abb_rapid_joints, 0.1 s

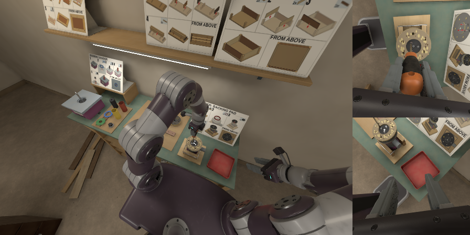R joints 41 7 24 130 62 41 29, 325 -247 376, 33 47 -82, 81 -58 -1, 50. L joints -17 16 32 101 0 31 -87, 402 82 331, 1 0 -100, 97 -25 1, 33. Torso joints 969. Base. Camera 10 30 977, 55 25 -80, 42 -91 0
T_ROB_R: MoveAbsJ [40.5,7.3,24.4,130.2,61.7,40.5,29.1], vmax, fine, tool0;
T_ROB_R: g_MoveTo 50.3;
T_ROB_L: MoveAbsJ [-17.3,15.8,31.6,100.8,0.3,31.3,-87.4], vmax, fine, tool0;
T_ROB_L: g_MoveTo 32.9;
Set_torso [968.7];
Set_base [0.0,0.0,0.0];

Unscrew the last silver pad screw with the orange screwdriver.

T_ROB_L: MoveAbsJ [-17.4,15.6,31.7,100.9,0.0,30.9,-115.8], vmax, fine, tool0;
T_ROB_L: g_MoveTo 0.4;
Set_base [0.0,-0.2,0.0];
